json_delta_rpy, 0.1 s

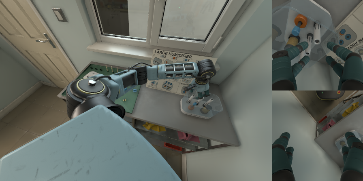R 432 -199 334, 0 0 -100, 0 100 0, 112, tips 19 -66 131, 19 66 131, -19 66 131, -19 -66 131. L 615 110 135, 34 -14 -93, 37 93 0, 38, tips 19 27 131, 19 -27 131, -19 -27 131, -19 27 131. Base. Head 54 52. Camera 99 60 605, 36 50 -79, 81 -59 0

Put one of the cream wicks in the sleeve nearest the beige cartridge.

{"left": {"position": {"x": -0.8, "y": 0.6, "z": 9.0}}}
